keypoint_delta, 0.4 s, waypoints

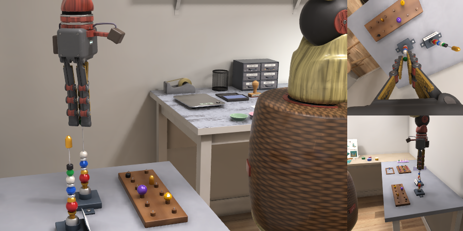R -185 254 942, 1 100 0, -17 0 -99, 11. Camera 449, 0 26 97, 100 -1 0

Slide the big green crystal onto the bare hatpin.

R500549501500500495501500504
